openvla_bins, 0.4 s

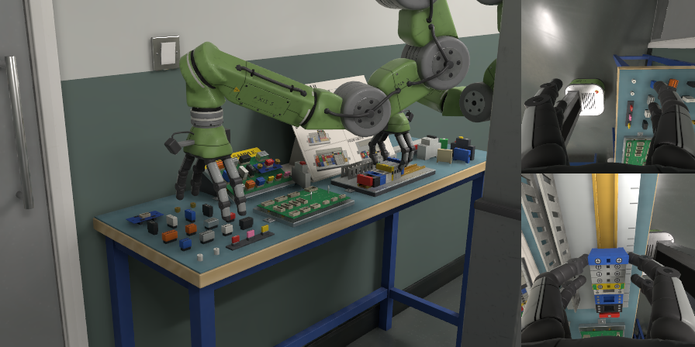R 386 -35 1753, 3 96 28, 68 19 -71, 49, tips 18 -32 146, 18 33 147, -18 44 147, -18 -44 147. L -97 52 1137, 1 96 29, -66 -22 72, 126, tips 18 74 147, 18 -74 147, -18 -74 147, -18 74 147. Base. Camera 545, -1 -96 -29

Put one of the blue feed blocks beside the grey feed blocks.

127 133 129 128 128 128 69 128 128 128 128 128 128 128 128 128 128 128 128 128 128 128 128 128 128 255 128 128 128 128 128 128 128 128 128 128 128 128 128 128 128
